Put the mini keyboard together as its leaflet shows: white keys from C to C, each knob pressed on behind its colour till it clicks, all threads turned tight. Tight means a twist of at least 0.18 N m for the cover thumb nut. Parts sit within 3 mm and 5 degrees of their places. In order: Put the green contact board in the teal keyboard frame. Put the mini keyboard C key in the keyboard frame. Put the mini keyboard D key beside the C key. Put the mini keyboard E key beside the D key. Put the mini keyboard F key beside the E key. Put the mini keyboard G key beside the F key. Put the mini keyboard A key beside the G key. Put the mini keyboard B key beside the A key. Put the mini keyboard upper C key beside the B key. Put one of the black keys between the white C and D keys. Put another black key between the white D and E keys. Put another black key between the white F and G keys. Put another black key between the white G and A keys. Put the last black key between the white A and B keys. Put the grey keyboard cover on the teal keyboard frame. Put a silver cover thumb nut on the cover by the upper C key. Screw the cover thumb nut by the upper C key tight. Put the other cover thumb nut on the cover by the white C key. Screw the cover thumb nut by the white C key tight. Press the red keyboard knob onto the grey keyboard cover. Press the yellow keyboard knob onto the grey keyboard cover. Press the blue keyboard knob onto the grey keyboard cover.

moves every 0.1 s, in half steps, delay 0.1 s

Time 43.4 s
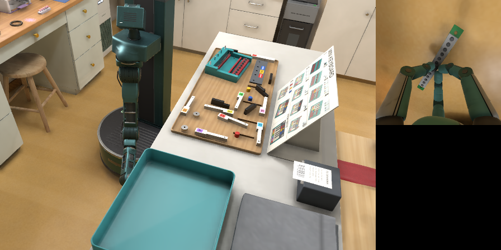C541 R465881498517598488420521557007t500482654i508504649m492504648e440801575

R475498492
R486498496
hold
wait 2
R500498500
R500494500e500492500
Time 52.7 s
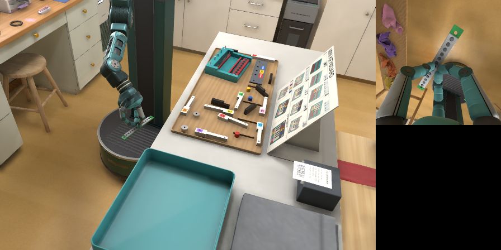C541 R461713497517598488420521557007t500482654i508504649m493504648e439636574

R500462500e500460500
R500462500e500460500
R500460500e500460500
R500458500e500460500
R500460500e500460500
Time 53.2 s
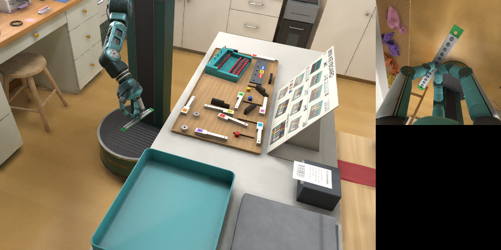C541 R461702496517598488420521557007t500482654i508504649m493504648e439624574

R500462500e500460500
R500462500e500460500
R500466500e500458497
R500474500e501460494
R500480500e499472496
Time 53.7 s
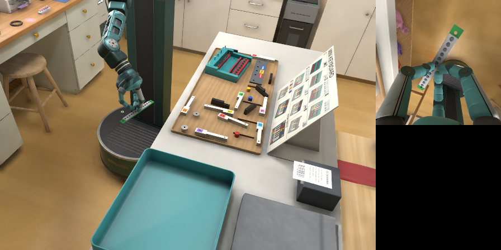C541 R461692497517598488420521557007t500482654i508504649m493504648e439611573

R500486500e500486500
Re500496500
hold
hold
R499482498
R500466500
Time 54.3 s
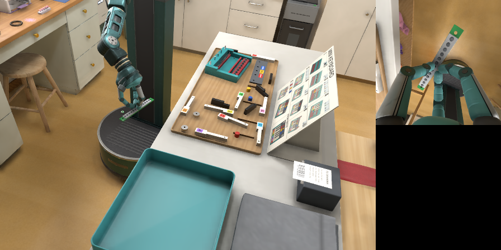C541 R461690497517598488420521557007t500482654i508504649m493504648e439609574

R498448501
R505436503500496500500
R531440506501484502500
R556456512503470503500
R574474512503460503500
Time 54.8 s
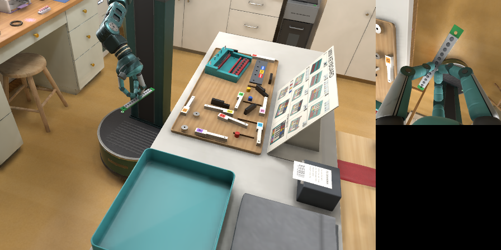C541 R464677497517598489417520553007t500482654i508504649m493504648e440611578

R584490515503456503500
R585498516501454504500
R583500517501454504500
R583498517501454504500
R586498518501454504500
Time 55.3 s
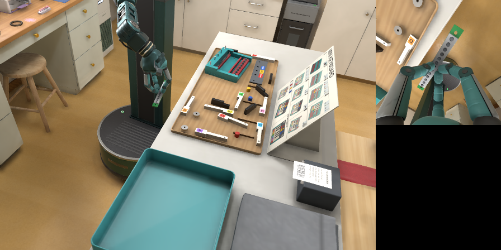C541 R486674502515599497402516515007t500482654i507504649m493504648e447608570

R586500518501454504500
R583500517500456503500
R574498515500460503500
R564498512501464502500
R550498511500472500500
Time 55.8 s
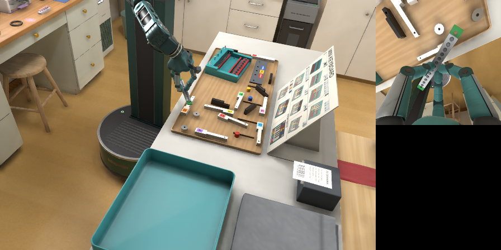C541 R508674507511599503404511473007t500482654i507504649m493504648e459600559

R535498508500482500500
R517498505500492500500
R503498500500498500500
hold
hold
